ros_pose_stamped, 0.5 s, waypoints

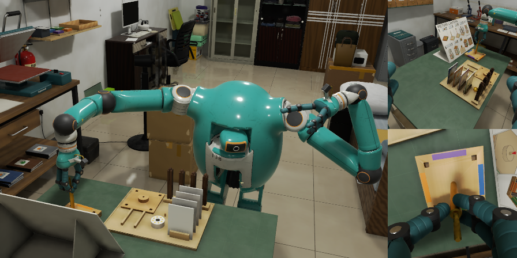R 548 -461 145, 1 1 -100, 99 -16 1, 5, tips 0 -11 146, 12 9 146, -12 12 147. L 279 247 414, 59 -75 -29, -78 -62 2, 126, tips 0 75 145, 12 -74 147, -12 -74 147. Base. Camera 1492 263 873, -88 -27 -40, -31 95 4
right_pose: {position: {x: 0.5483, y: -0.4611, z: 0.1447}, orientation: {x: 0.761, y: 0.649, z: 0.008, w: 0.002}}
right_gripper: {position: 0.0046}
right_thumb: {thumb_x: 0.0000, thumb_y: -0.0114, thumb_z: 0.1455}
right_index: {index_x: 0.0115, index_y: 0.0086, index_z: 0.1464}
right_middle: {middle_x: -0.0115, middle_y: 0.0120, middle_z: 0.1468}
left_pose: {position: {x: 0.2792, y: 0.2472, z: 0.4142}, orientation: {x: 0.726, y: -0.343, z: 0.532, w: 0.269}}
left_gripper: {position: 0.1261}
left_thumb: {thumb_x: 0.0000, thumb_y: 0.0751, thumb_z: 0.1454}
left_index: {index_x: 0.0115, index_y: -0.0741, index_z: 0.1465}
left_middle: {middle_x: -0.0115, middle_y: -0.0741, middle_z: 0.1465}
base: {forward: 0.0000, left: 0.0000, turn_left: 0.000}

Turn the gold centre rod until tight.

right_pose: {position: {x: 0.5476, y: -0.4618, z: 0.1437}, orientation: {x: 0.726, y: 0.688, z: 0.008, w: 0.001}}
right_gripper: {position: 0.0061}
right_thumb: {thumb_x: 0.0000, thumb_y: -0.0124, thumb_z: 0.1456}
right_index: {index_x: 0.0115, index_y: 0.0102, index_z: 0.1468}
right_middle: {middle_x: -0.0115, middle_y: 0.0138, middle_z: 0.1470}
left_pose: {position: {x: 0.2791, y: 0.2469, z: 0.4142}, orientation: {x: 0.726, y: -0.343, z: 0.532, w: 0.269}}
base: {forward: -0.0002, left: -0.0002, turn_left: 0.000}
